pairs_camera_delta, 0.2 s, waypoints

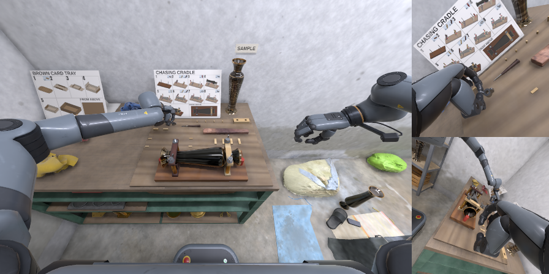R 352 16 505, -24 62 74, -96 -29 -6, 8, tips 17 29 107, 25 63 109, 6 44 75, -13 40 66. L -194 -80 759, 2 68 73, -11 73 -68, 0, tips 17 -37 107, 24 -52 108, 6 -45 64, -14 -42 56. Base. Head 0 47. Camera 602, 0 -68 -73

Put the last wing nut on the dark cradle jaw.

R: position x=+0 y=+0 z=+0 grip=-1 thumb thumb_x=+0 thumb_y=+0 thumb_z=+0 index index_x=+0 index_y=+0 index_z=+0 middle middle_x=+0 middle_y=+0 middle_z=+0 ring ring_x=+0 ring_y=+0 ring_z=+0 | L: position x=+11 y=+5 z=-26 rotation rx=-0.3 ry=+9.2 rz=+9.5 thumb thumb_x=+1 thumb_y=-5 thumb_z=-2 index index_x=+0 index_y=+4 index_z=-3 middle middle_x=+0 middle_y=-1 middle_z=+0 ring ring_x=+0 ring_y=-1 ring_z=+0
